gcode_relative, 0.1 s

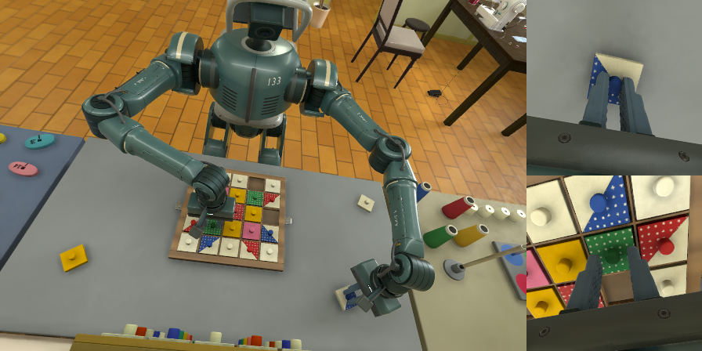R 483 -52 44, 0 0 -100, 1 -100 0, 28. L 632 338 37, 8 -16 -98, -91 -41 -1, 13. Base. Camera 766 7 704, -58 9 -81, -7 98 16

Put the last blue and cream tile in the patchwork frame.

T1 G91 G1 X4.9 Y-11.3 Z6.4 A0.0 B0.1 C1.4 S28.0
T2 G91 G1 X-11.5 Y-10.4 Z7.4 A-0.4 B0.2 C-1.0 S0.1
